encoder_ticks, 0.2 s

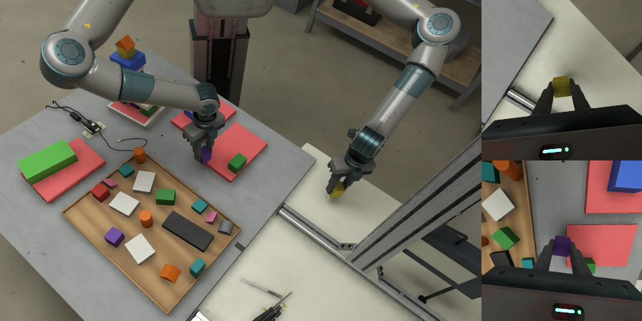R joints 80 34 -117 121 -116 68 -117, 445 -150 89, 0 0 -100, -51 86 0, 38. L joints 86 35 -124 86 -92 53 -130, 632 272 66, 1 0 -100, 5 100 0, 38. Torso joints 816. Base. Camera 1087 -263 1015, -53 21 -82, 21 97 11
2956,2437,717,3424,729,2817,720,38,3028,2447,634,3026,1005,2655,566,38,816,0,0,2048

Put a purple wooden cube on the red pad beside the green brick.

2941,2345,713,3412,715,2823,716,0,3028,2448,634,3026,1005,2654,566,0,817,0,0,2048
